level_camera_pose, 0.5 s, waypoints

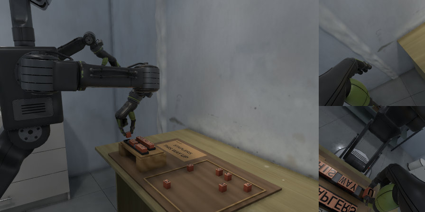R -146 340 1067, 10 99 5, -86 12 -51, 8, tips 15 30 125, 15 62 126, 6 45 63, -10 43 56, -22 41 51. L -282 108 1430, -1 100 0, -81 -1 -59, 96, tips 15 12 123, 21 -106 124, 4 -106 125, -13 -107 122, -28 -104 102. Base. Camera 462, 0 20 98, 100 1 0
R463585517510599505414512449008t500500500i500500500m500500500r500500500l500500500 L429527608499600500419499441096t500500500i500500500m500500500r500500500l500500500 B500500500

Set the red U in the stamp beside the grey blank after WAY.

R464589516513599506416514448000t501510498i501490497
